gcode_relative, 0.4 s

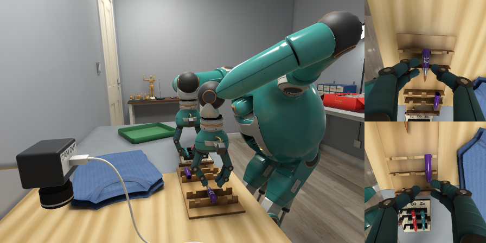R 481 179 98, 2 0 -100, 98 -19 2, 19, tips 0 -18 146, 12 18 147, -12 18 147. L 482 364 71, 0 0 -100, 98 -20 0, 21, tips 0 20 146, 12 -19 147, -12 -19 147. Base. Camera 732 878 365, -31 -93 -21, -95 32 -4

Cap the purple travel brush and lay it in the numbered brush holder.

T1 G91 G1 X16.8 Y31.3 Z-22.1 A0.0 B1.5 C0.0 S19.3
T2 G91 G1 X0.0 Y0.0 Z0.0 A0.0 B0.0 C0.0 S22.0
